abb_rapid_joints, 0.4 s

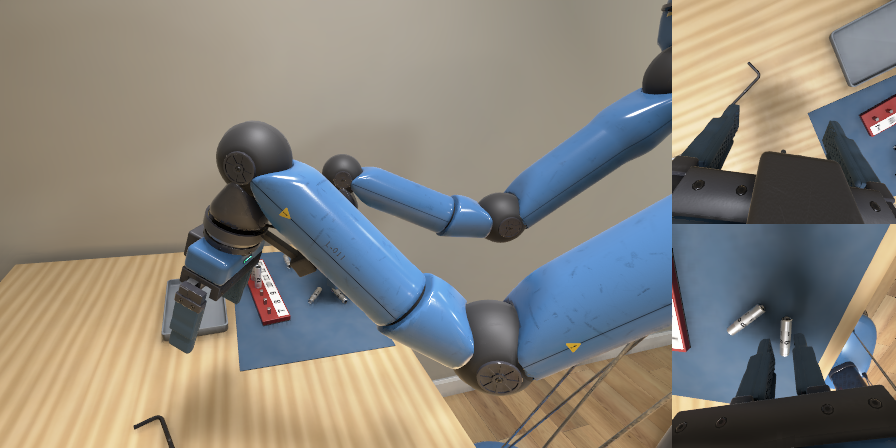R joints -23 35 73 2 -111 -133, 575 2 47, -7 1 -100, -40 -92 2, 23. L joints 10 33 96 0 -111 -5, 637 314 154, 29 5 -96, 9 -100 -3, 94. Torso joints 621. Camera 363 607 470, 32 -85 -42, -92 -39 8
T_ROB_R: MoveAbsJ [-22.9,35.2,72.5,2.3,-110.9,-132.7], vmax, fine, tool0;
T_ROB_R: g_MoveTo 22.9;
T_ROB_L: MoveAbsJ [10.0,32.8,95.7,0.0,-111.3,-4.9], vmax, fine, tool0;
T_ROB_L: g_MoveTo 94.0;
Set_torso [621.2];

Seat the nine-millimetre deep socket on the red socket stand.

T_ROB_R: MoveAbsJ [-21.3,40.0,62.3,6.6,-113.8,-128.2], vmax, fine, tool0;
